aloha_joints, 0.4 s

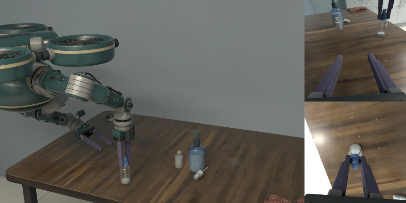R joints 41 105 -70 121 86 -61 102, 190 -397 835, -1 0 -100, 99 13 -1, 22. L joints 21 14 -71 94 -139 19 -18, 257 -174 809, 25 -91 -34, -97 -26 0, 58. Torso joints 518. Camera -661 -1535 1539, 62 72 -31, 75 -66 -2
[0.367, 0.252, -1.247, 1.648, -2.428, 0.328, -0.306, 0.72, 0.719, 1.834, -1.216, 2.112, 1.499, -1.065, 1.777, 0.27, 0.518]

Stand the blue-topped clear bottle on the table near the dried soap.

[0.366, 0.252, -1.247, 1.648, -2.428, 0.328, -0.306, 0.72, 0.719, 1.834, -1.216, 2.113, 1.499, -1.065, 1.777, 0.55, 0.518]
